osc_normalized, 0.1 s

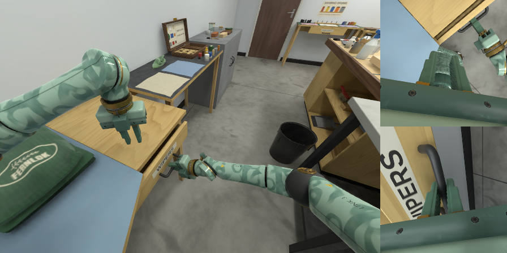R 549 62 701, 41 76 -51, -23 -46 -86, 12. L 485 156 972, 0 0 -100, 15 -99 0, 22. Base. Head -3 43. Camera 184 -4 1298, 73 -4 -68, -5 -100 0

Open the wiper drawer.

[-0.024, -0.044, 0.000, 0.000, 0.000, 0.000, 1.00, 0.000, 0.000, 0.000, 0.000, 0.000, 0.000, 0.59, 0.000, 0.000, 0.000, 0.000, 0.000]
